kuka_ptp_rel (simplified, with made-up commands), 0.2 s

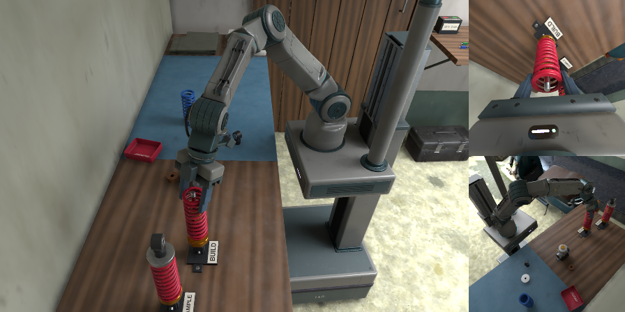R joints -6 39 55 85 -41 57 23, 524 408 1026, 22 20 -96, -71 71 -1, 56. Torso joints 482. Base. Camera 475 986 1662, -7 -75 -65, -100 9 0

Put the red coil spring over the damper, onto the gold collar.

PTP_REL {A1 -0.55, A2 0.69, A3 -0.64, A4 0.06, A5 -0.54, A6 -0.72, A7 0.36}
GRIP(49.5)
